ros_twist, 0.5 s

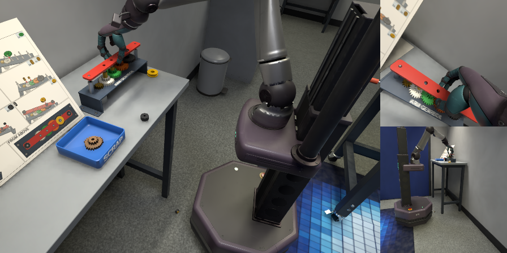R 615 72 942, 3 -1 -100, 99 -14 3, 27, tips 15 25 124, 24 67 125, 6 67 125, -10 43 56, -22 42 51. Base. Camera 229 742 1357, 11 -72 -68, -96 -25 10

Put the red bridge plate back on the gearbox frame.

twist: {linear: {x: -0.001, y: 0.000, z: -0.031}, angular: {x: 0.01, y: 0.01, z: 0.00}}
gripper: {position: 0.012}
thumb: {thumb_x: 0.000, thumb_y: 0.000, thumb_z: 0.000}
index: {index_x: 0.000, index_y: 0.000, index_z: 0.000}
middle: {middle_x: 0.000, middle_y: 0.000, middle_z: 0.000}
ring: {ring_x: 0.000, ring_y: 0.000, ring_z: 0.000}
little: {little_x: 0.000, little_y: 0.000, little_z: 0.000}
cmd_vel: {linear: {x: 0.000, y: 0.000}, angular: {z: 0.000}}
